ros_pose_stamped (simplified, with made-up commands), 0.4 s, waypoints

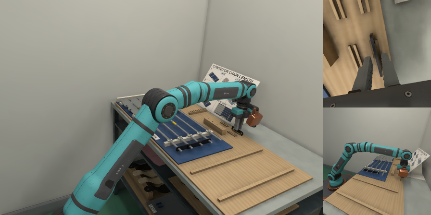R 895 445 45, 0 0 -100, 92 39 0, 17. Camera 266 -774 705, 14 90 -40, 99 -13 7
pose: {position: {x: 0.8951, y: 0.4449, z: 0.0447}, orientation: {x: 0.552, y: 0.834, z: -0.001, w: 0.001}}
gripper: {position: 0.0174}

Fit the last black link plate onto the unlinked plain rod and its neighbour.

pose: {position: {x: 0.8955, y: 0.4445, z: 0.0336}, orientation: {x: 0.552, y: 0.834, z: -0.001, w: 0.002}}
